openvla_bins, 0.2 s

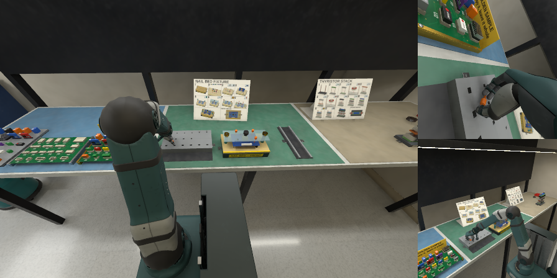R -230 11 853, 25 59 77, -55 -57 61, 26, tips 15 27 125, 21 67 125, 4 67 125. Base. Head -92 43. Camera 648, 0 -73 -68

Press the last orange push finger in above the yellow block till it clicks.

128 125 125 128 128 128 69 128 128 128 128 128 128 128 128 128 128 128 128 128 128
